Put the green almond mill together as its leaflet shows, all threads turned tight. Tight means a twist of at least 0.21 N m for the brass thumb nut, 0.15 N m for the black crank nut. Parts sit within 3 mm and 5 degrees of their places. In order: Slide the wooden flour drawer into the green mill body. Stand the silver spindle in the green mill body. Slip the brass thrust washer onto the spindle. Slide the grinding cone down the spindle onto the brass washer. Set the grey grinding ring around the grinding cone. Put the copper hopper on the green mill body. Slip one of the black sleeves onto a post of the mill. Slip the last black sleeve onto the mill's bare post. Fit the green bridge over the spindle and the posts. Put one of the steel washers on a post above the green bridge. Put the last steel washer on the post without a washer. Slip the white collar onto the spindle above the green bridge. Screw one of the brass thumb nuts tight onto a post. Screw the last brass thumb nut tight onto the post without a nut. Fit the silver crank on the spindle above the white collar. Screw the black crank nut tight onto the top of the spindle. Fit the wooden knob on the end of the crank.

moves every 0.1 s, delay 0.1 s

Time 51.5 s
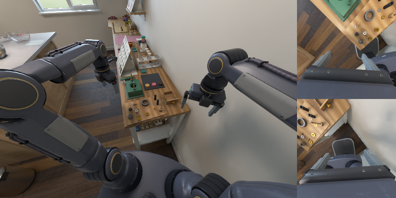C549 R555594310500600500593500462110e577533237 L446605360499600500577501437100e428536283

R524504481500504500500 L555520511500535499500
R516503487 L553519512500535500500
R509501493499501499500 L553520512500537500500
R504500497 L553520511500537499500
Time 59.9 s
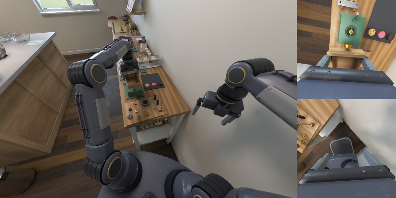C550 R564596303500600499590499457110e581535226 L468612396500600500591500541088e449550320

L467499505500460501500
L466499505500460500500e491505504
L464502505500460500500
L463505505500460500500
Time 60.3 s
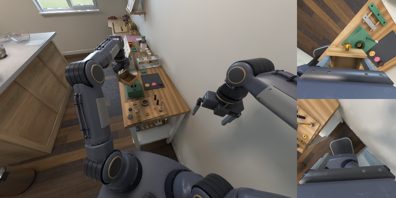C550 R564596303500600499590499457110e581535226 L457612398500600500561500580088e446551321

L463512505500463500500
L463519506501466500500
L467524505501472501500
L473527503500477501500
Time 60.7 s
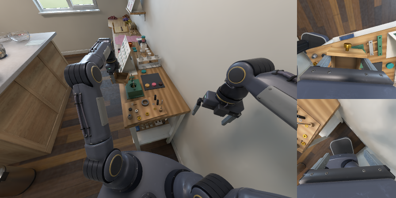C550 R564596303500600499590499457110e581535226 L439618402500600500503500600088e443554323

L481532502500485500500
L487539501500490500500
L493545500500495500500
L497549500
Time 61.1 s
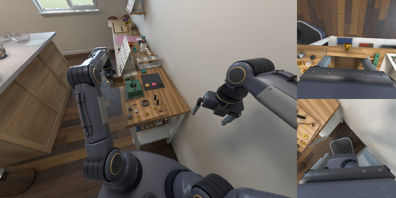C550 R564596303500600499590499457110e581535226 L431629403500600500479500598088e440558327

L499546499
L501540499501500500500
L501529498
L500518499
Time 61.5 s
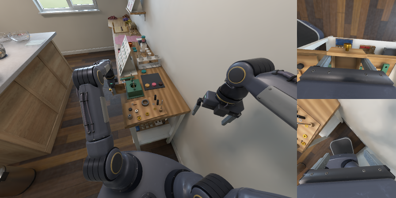C550 R564596303500600499590499457110e582535226 L429649403500600500476500597088e440564331

L500508499
hold
hold
hold
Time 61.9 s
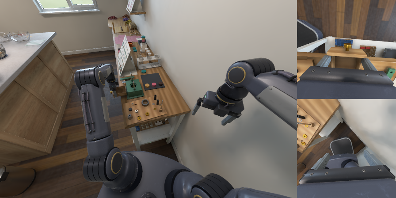C550 R564596302500600499590499457110e581535226 L429657403500600500476500597088e440565333

hold
hold
L501498499
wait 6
L504499500500500501500
L508500501
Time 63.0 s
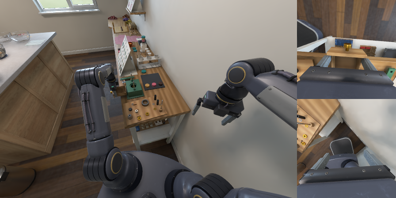C550 R564596303500600499590499457110e581535226 L430656403500600500476500597088e440565332

L510500501500500501500
L508500501
L505499500
hold
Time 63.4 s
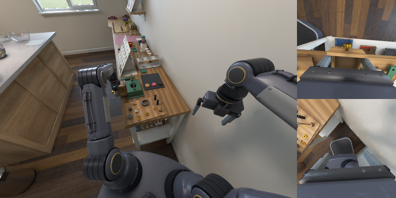C550 R564596303500600499590499457110e581535226 L433657404499600500476500597088e442566333

hold
L508499501500499499500
L517500504500499498500
L524500506
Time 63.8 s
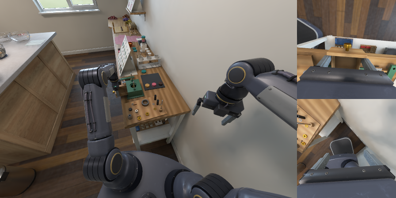C550 R564596303500600499590499457110e582535226 L436657405500600500475500597088e443566333

L526500506
L527500506
L525500506
L519500504
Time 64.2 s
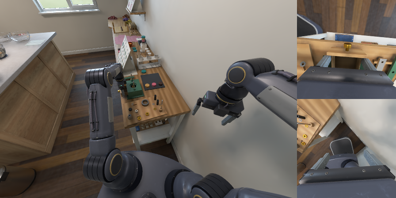C550 R564596302500600499590499457110e581535226 L446657407500600500475500597088e447567335

L514500502
L507500501501500499500
hold
hold
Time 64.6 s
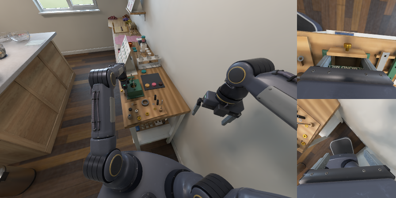C550 R564596302500600499590499457110e581535226 L451658409501600501475500597088e450568336

L500500499500500500522
hold
hold
hold
hold
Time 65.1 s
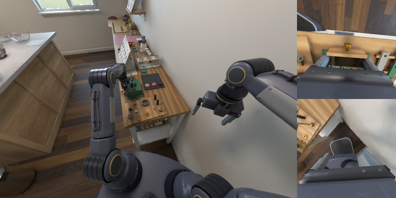C550 R564596303500600499590499457110e581535226 L451658409501600501475500597105e450568336

hold
L499498499
L492498497
L485499495500501500500
L481499493
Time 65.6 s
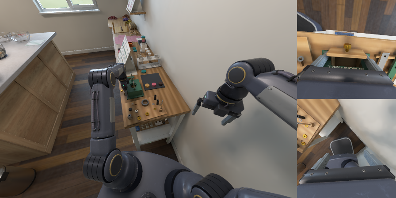C550 R564596302500600499590499457110e581535226 L450658408501600501475500597110e450568336

L482499494
L488499496500500499500
hold
hold
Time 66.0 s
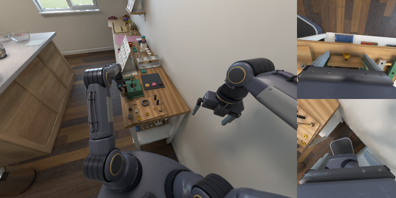C550 R564596302500600499590499457110e581535226 L443658407502600500476500597110e446567335

L501499499500500500460
hold
hold
hold
hold
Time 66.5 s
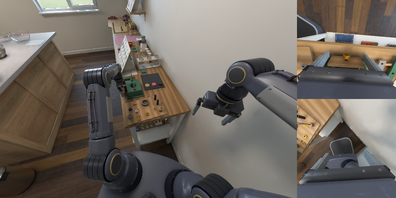C550 R564596303500600499590499457110e581535226 L443658407502600500476500597110e446567335

hold
hold
hold
L501499499
L506499501
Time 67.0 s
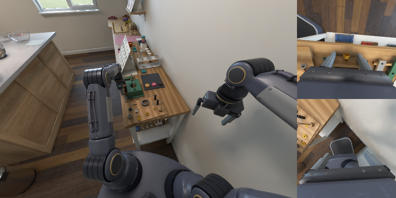C550 R564596303500600499590499457110e581535226 L443658407502600500476500597070e446567335

L513499503
L517499503
L516499503
L510499501
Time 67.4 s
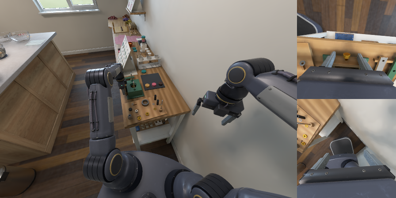C550 R564596303500600499590499457110e581535226 L447658408502600500476500597070e448568336

hold
hold
L497497498
L494496498
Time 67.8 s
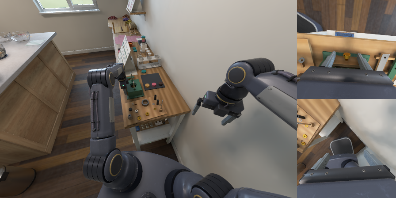C550 R564596303500600499590499457110e582535226 L450658408502600500475500597070e449568336

L494496498
hold
hold
hold
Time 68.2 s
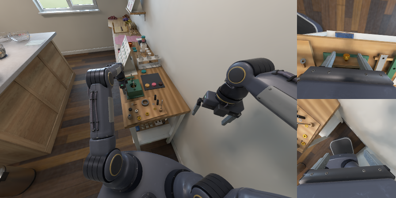C550 R564596302500600499590499457110e581535226 L448657408502600500476500597070e448568335

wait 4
R493502508501500500460 L500489499
R485506519501501500460 L500477498
R474513531500501500460 L499463498
R468518539500501500460 L498457495
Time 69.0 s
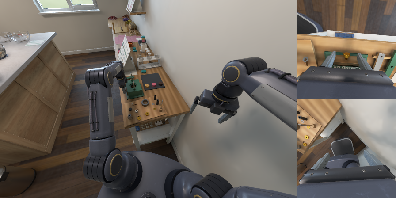C549 R561597307500600500590500457108e580534231 L448652408502600500476500597070e448566334

R464522545500501500460 L496455488
R463523546501501501460 L493459479
R462523546501501501460 L489465467e488470470
R463523547501502500470 L486470458e485468463
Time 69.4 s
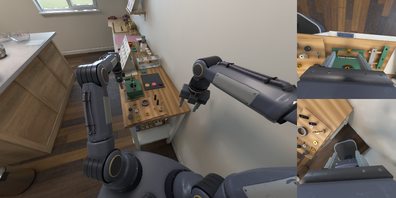C550 R547606325500600499590499456050e572533252 L446635403502600501476500597070e447557327

R463523547 L484473452e485468457
R464523546501501500500 L483474449499499501500e485471454
R468521540501501501500 L483474447
R473520533 L483473446
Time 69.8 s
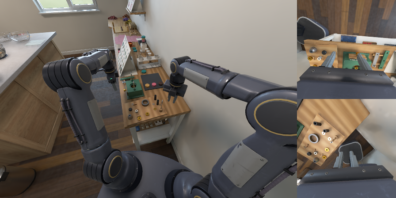C550 R533616345501600499589499454020e560538274 L439624385501600501476500597070e440543309

R482516522 L483472446
R491512512 L483473447
R497507506 L482473446
R500502501 L482474446
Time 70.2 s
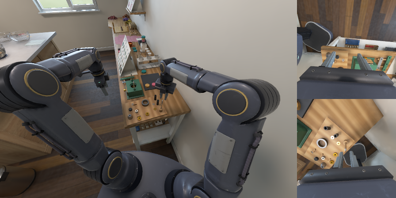C550 R524623355500600500588500453020e553544285 L432613363501600501475500597070e432535287

L483474447
L484474449
L486477455
L489481463
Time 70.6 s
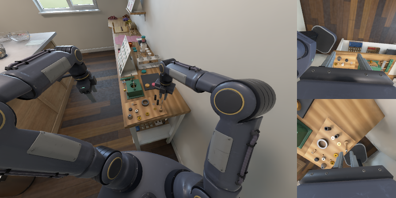C549 R524624356500600500588500453020e553544286 L424602342501600501475499597070e425535264

L492486474
L495491482
L498496491
L500498496
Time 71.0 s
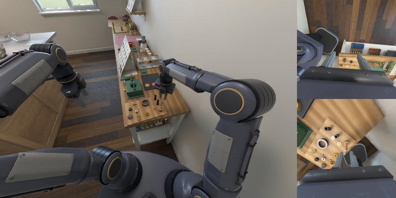C549 R524624356500600500588500453020e553544286 L420597331500600500475500597070e422537253

hold
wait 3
R502499498
L501499498
hold
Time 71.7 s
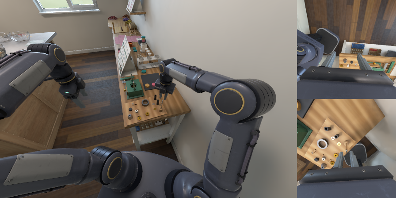C549 R524624356500600500588500453020e553544286 L419596330500600500475500597070e421538252

hold
hold
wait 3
R500508500
R500517500
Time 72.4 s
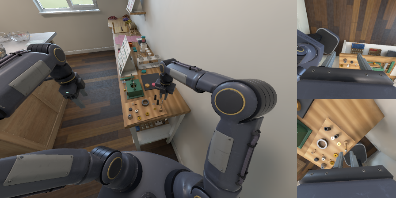C549 R524624356500600500588500453020e553544286 L419596330500600500475500597070e421538252

R501522499
R501523499
R501522499
R501520499
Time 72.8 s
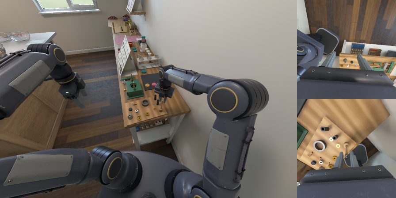C549 R524634356500600500588500453020e553546289 L419596330500600500475500597070e421538252

R501513499
hold
hold
R500498498500500500480
hold
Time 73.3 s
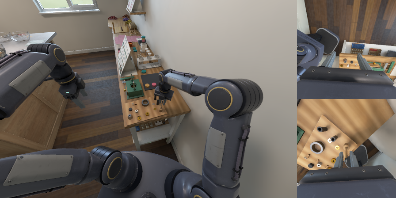C549 R524638356500600500588500453020e552547290 L419596330500600500475500597070e421538252

R500499499
hold
hold
hold
